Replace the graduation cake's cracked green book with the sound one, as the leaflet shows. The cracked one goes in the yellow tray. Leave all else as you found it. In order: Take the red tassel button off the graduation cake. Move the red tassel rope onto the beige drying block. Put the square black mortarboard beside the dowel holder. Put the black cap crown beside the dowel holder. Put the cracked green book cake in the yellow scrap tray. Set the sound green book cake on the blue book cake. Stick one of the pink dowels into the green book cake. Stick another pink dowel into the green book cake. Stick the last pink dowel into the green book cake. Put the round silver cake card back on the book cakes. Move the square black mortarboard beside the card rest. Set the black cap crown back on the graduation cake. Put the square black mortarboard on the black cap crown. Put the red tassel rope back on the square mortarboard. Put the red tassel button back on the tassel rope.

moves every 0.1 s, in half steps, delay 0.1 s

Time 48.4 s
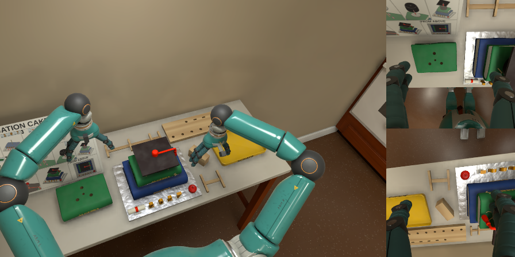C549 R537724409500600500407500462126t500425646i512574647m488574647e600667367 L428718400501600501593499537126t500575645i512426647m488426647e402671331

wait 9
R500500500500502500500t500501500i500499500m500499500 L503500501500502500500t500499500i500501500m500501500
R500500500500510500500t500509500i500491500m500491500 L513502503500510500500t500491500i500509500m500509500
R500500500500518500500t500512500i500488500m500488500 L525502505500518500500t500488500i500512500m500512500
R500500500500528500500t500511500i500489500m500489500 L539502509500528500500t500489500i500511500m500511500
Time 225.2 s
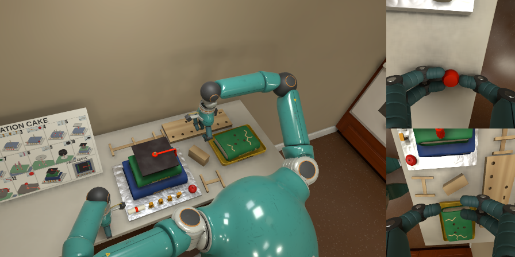C549 R530726438500600500459500591027t500477629i512522630m488522630e601670461 L445782358500600500543500410018t500520629i512484630m488485630e452692290

hold
hold
L500492500m500503500
L500484500
L500474500
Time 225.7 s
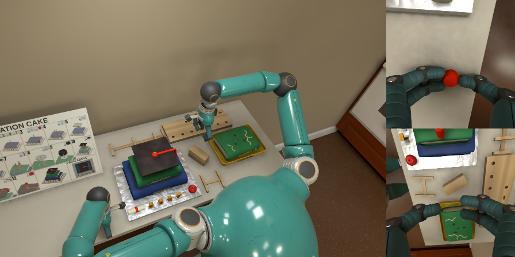C549 R530726438500600500459500591027t500477629i512522630m488522630e601670461 L445780358500600500543500410018t500519629i512484630m488485630e452692290

L500464500
L500454500
L501442502e509506486
L504424507e506508490
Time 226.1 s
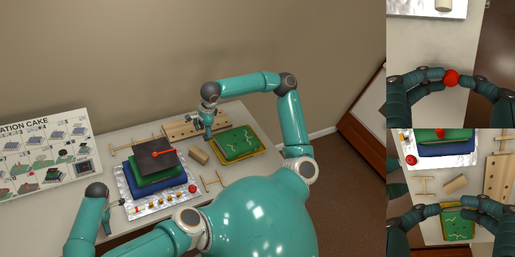C549 R530726438500600500459500591027t500477629i512522630m488522630e601670461 L445772358500600500543500410017t500519629i512484630m488486631e454692288

L507412514e501504497
L520414530e487502518
L531418547
L535422554
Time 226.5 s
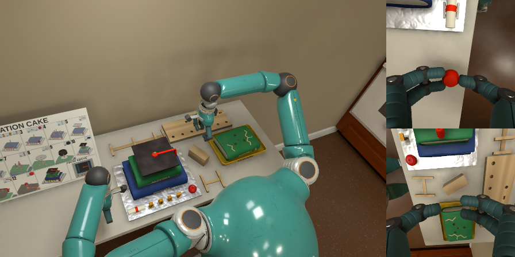C549 R530726438500600500459500591027t500477629i512522630m488522630e601670461 L447755361500600500543500410017t500519629i512484630m488486631e454693287

L536422556
L539424558
L541428562
L544440567
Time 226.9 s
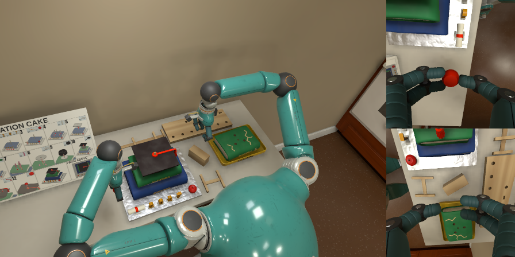C549 R530726438500600500459500591027t500477629i512522630m488522630e601670461 L456736375500600500543500410017t500519629i512484630m488486631e447691301

L549452574
L553468581e484478603
L555480584t500497500i500503500m500503499
L556486586
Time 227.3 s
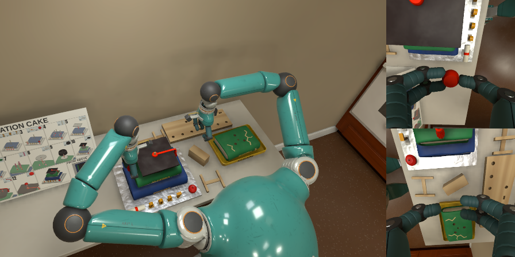C549 R530726438500600500459500591027t500477629i512522630m488522630e601670461 L467727392500600500543500410017t500519629i512484630m488486630e441687322

L555492584
L550500575
L542508564
L526520536
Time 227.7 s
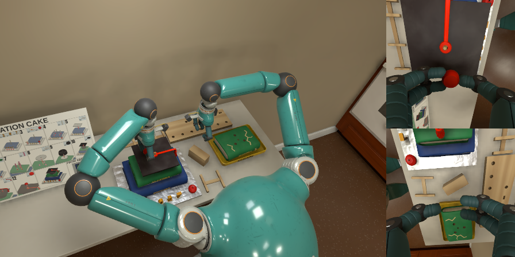C549 R530726438500600500459500591027t500477629i512522630m488522630e601670461 L478725410500600499543499410016t500519630i512485631m488487630e442684345

L508530512e500504509
L500522500
hold
hold
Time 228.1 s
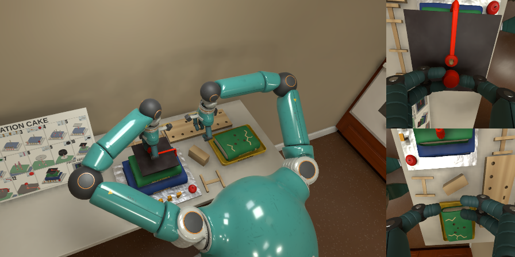C549 R530726438500600500459500591027t500477629i512522630m488522630e601670461 L480730413500600500543499410016t500519630i512485631m488487630e443685351

hold
L510506506
L519512510
L519514510
L513514507
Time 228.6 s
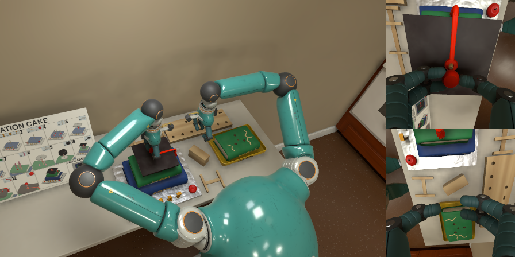C549 R530726438500600500459500591027t500477629i512522630m488522630e601670461 L482731413501600500543500410016t500519630i512485631m488487630e443685353

L506514503
R500500500 L503510501
L500506500
hold
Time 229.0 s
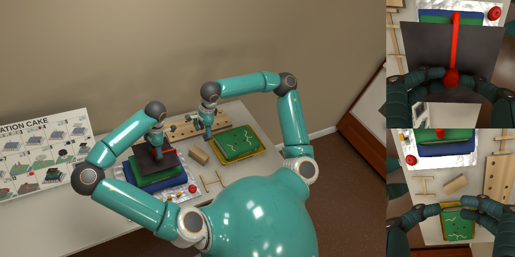C549 R530726438500600500459500591027t500477629i512522630m488522630e601670461 L484734415501600500543499410016t500519630i512485631m488487630e443686354

hold
L500500500
hold
L500504500
L500506500
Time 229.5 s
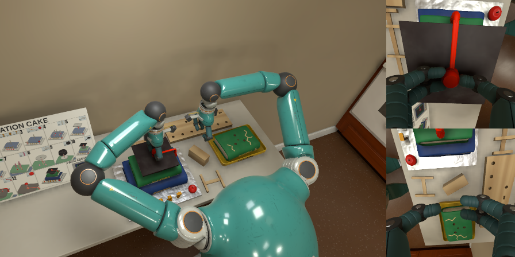C549 R530726438500600500459500591027t500477629i512522630m488522630e601670461 L484734415501600500543499410016t500519630i512485631m488487630e443686354

hold
hold
hold
Lt500498499i500501499m500501499
L500498500t500499500i500501500m500501500
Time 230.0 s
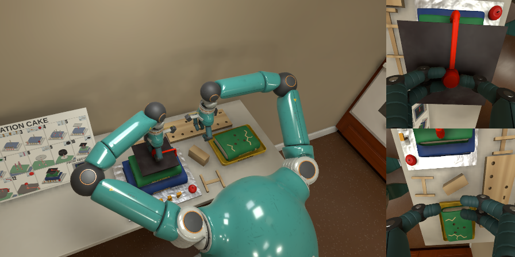C549 R530726438500600500459500591027t500477629i512522630m488522630e601670461 L484735415501600500543500410016t500519630i512485631m488487630e443687354

Lt500502500i500498500m500498500
L501494502t500503500i500497500m500497500
L501484502t500504500i500496500m500496500
L499474503t500507500i500492500m500491500
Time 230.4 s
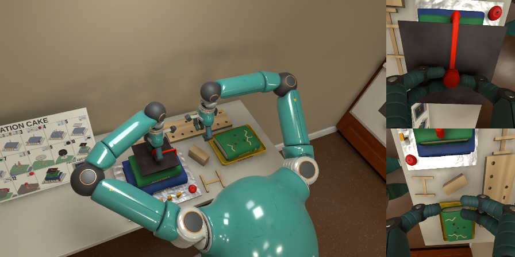C549 R530726438500600500459500591027t500477629i512522630m488522630e601670461 L484734415501600500543500410020t500521630i512483631m488485630e443686354

L495478512t500504499
L490488523t500502499
L488500524t500499500i500498500
L490508521t500499500
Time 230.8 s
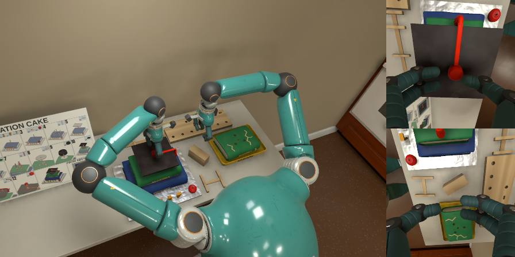C549 R530726438500600500459500591027t500477629i512522630m488522630e601670461 L483730417501600500543500410032t500526629i512476631m488477631e444685356

L495512512e503498505
L497514504
L500514500501500502500
L500518500
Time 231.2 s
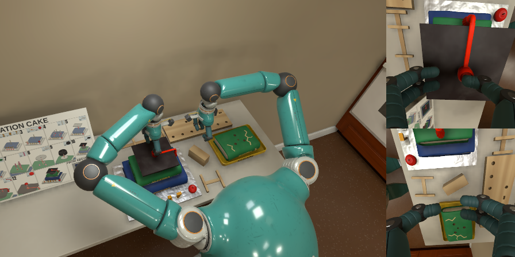C549 R530726438500600500459500591027t500477629i512522630m488522630e601670461 L482732420501600500543499410032t500525629i512476631m488476631e444685358

L500522500t500501502
L498526501
Lt500503505
Lt500504506
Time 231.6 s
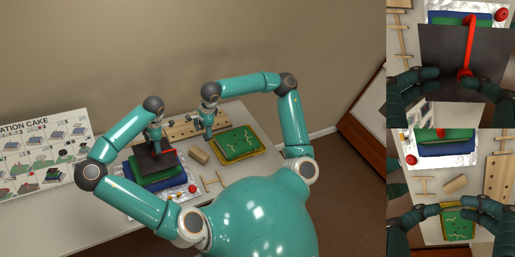C549 R530726438500600500459500591027t500477629i512522630m488522630e601670461 L482733420500600500543500410030t500523625i512476631m488476631e444686358

Lt500504507
Lt500505508
hold
Lt500506509
L498520501t500507509
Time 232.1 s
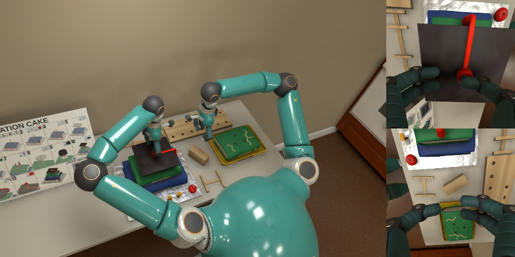C549 R530726438500600500459500591027t500477629i512522630m488522630e601670461 L482733420501600499543499410030t500523626i512476631m488476631e444686358

L498508501t500507510
L497496499t500508509
L503492492t500508508
L508490480
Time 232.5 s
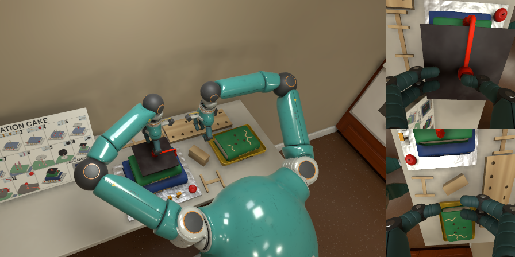C549 R530726438500600500459500591027t500477629i512522630m488522630e601670461 L482732421500600499543499410031t500524631i512476631m488476631e444686358

L511494474t500506503
L511502474t500503500
L507512483t500497495
L503520492t500495494
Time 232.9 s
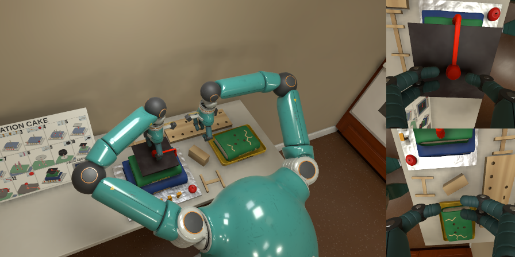C549 R530726438500600500459500591027t500477629i512522630m488522630e601670461 L484731415500600500543500410038t500531636i512476631m488476631e444685355

L501522497t500495495
L500518500
L500510500
hold
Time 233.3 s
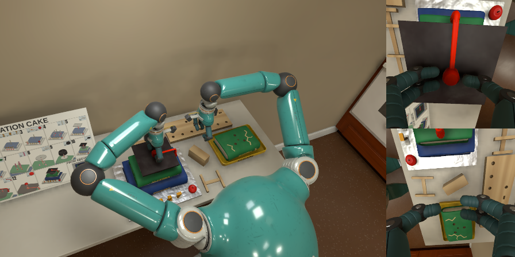C549 R530726438500600500459500591027t500477629i512522630m488522630e601670461 L484735415500600500543500410032t500526630i512476631m488476631e443687354

hold
Lt500497500i500505500m500504500
Lt500496500m500505500
Li500506500m500505500
Lt500496500i500506500m500505500
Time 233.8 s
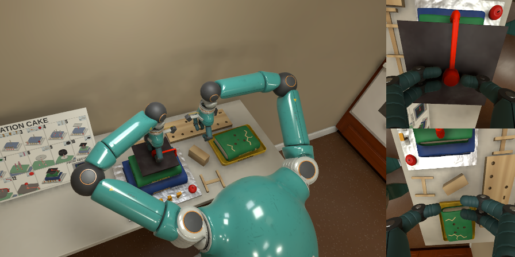C549 R530726438500600500459500591027t500477629i512522630m488522630e601670461 L484735415500600500543500410026t500523630i512479631m488480631e443687354

Li500506500m500505500
Lt500497499i500506499m500505500
Lt500502499i500503499m500505500
Lt500500499i500501499m500501500
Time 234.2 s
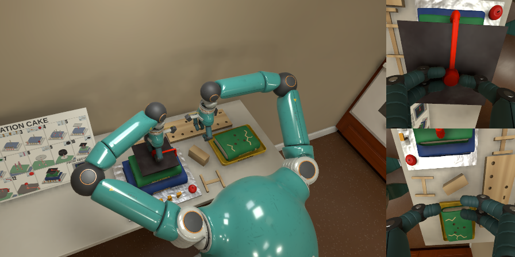C549 R530726438500600500459500591027t500477629i512522630m488522630e601670461 L484735415500600500543500410019t500521630i512485631m488485631e443687354

Lt500499499i500501499m500500499
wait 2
L500498500
L500496500
L500492500
L500492500t500498500i500502499m500502500
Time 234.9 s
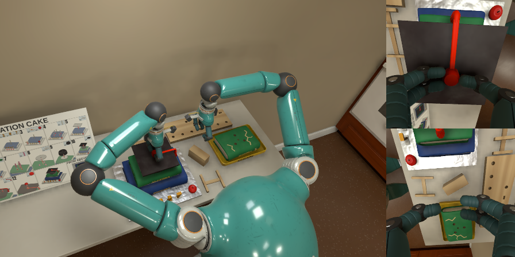C549 R530726438500600500459500591027t500477629i512522630m488522630e601670461 L484735415500600500543500410020t500521629i512484631m488484630e443687354

Li500502499
Li500502500
Lt500499500
hold
Rt500496500i500504500m500504500
Rt500489502i500512503m500512503 L500500500i500501500m500501500
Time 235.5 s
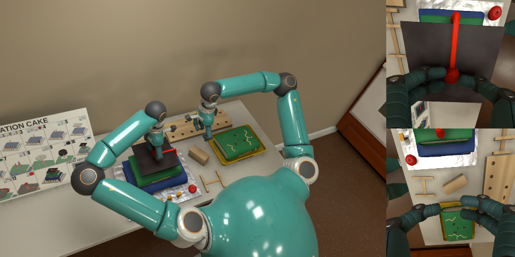C549 R530726438500600500459500591027t500477629i512522630m488522630e601670461 L484734415500600500543500410017t500520630i512486631m488485631e443686354

Rt500486508i500520514m500520514 L500498500t500501500i500499500m500499500
Rt500476516i500520515m500520515 Lt500503500i500497500m500497500
Rt500478513i500520511m500520511 L502494499t500504500i500496500m500496500
Ri500513504m500513504 L502476499t500509500i500488500m500489500
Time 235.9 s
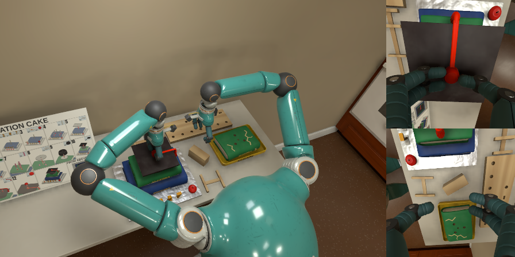C549 R530726438500600500459500591062t500462638i512540642m488540642e601670461 L484733415500600500543500410019t500521630i512485631m488484631e443686354

Rt500493502 L499458498t500514504i500481504m500482504e508478498
L491446491t500516511i500475515m500476515
Ri500501500 L480442479t500524515i500475515m500475515
L461452459t500519511i500484509m500483509
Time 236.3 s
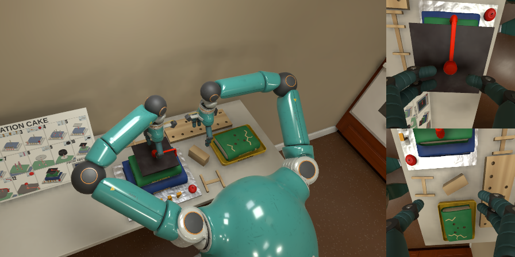C549 R530726438500600500459500591090t500446646i512553646m488553646e601670461 L484725414500600500543500410050t500534634i512467637m488467637e444683353

L446464443i500490503m500489503
L438472433
L436474429
L436474429t500501500i500498500
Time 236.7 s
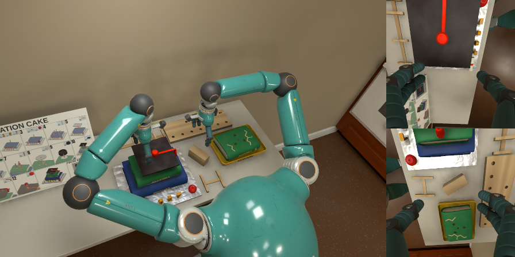C549 R530726438500600500459500591090t500446646i512553646m488553646e601670461 L475717404500600500543500410086t500553646i512450647m488449646e442683340

L438476433t500501500
L444478439
L452480446
L464484460
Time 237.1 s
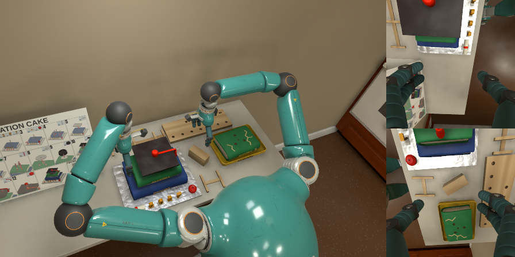C549 R530726438500600500459500591090t500446646i512553646m488553646e601670461 L460711387500600500543500410089t500554646i512447647m488447647e442685323

L475488473
L486494487
hold
hold
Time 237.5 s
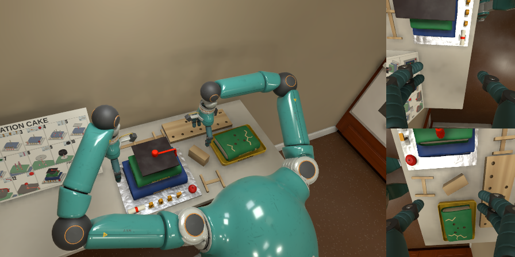C549 R530726438500600500459500591090t500446646i512553646m488553646e601670461 L454708381500600500543501410090t500554646i512447647m488447647e443685317

hold
hold
hold
L500500500499500498500
hold
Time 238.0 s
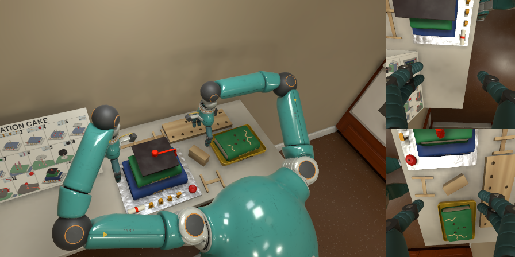C549 R530726438500600500459500591090t500446646i512553646m488553646e601670461 L454708381499600500543500410090t500554646i512447647m488447647e443685317

hold
hold
hold
hold
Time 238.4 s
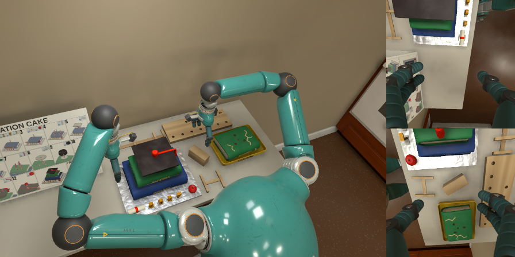C549 R530726438500600500459500591090t500446646i512553646m488553646e601670461 L454708381500600500543500410090t500554646i512447647m488447647e443685317

hold
hold
hold
hold
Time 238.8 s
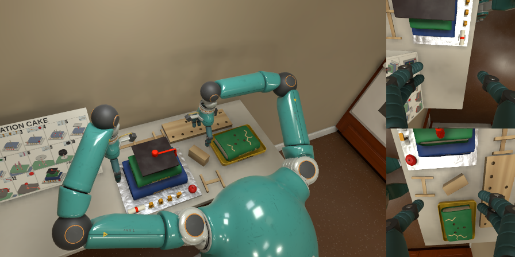C549 R530726438500600500459500591090t500446646i512553646m488553646e601670461 L454708381500600500543500410090t500554646i512447647m488447647e443685317

hold
